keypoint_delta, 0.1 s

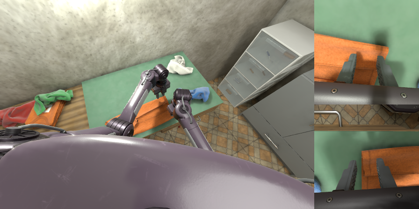R 110 666 294, -2 100 4, -87 0 -49, 34. L 21 665 421, 1 100 -4, 86 1 52, 34. Base. Head 10 62. Camera 729, 0 88 47, 100 0 0

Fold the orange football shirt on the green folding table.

R493504500500500499497499504 L511505508502499496498500504 B500500500
